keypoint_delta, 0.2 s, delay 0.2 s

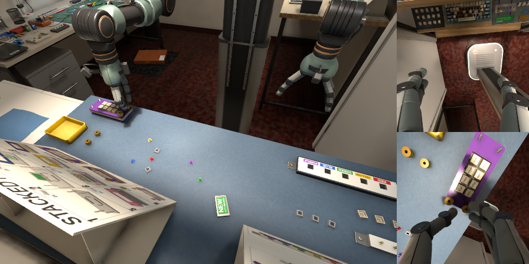R -255 409 505, 0 100 0, -15 0 99, 20, tips 0 -19 145, 12 18 146, -12 18 146. L 322 409 501, 0 100 1, -87 -1 49, 126, tips 0 75 145, 12 -74 147, -12 -74 147. Base. Camera 471, -2 75 67, 100 3 0

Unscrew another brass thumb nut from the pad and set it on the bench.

R500514502501501500498501500t500500500i500501500m500500500 B500500500
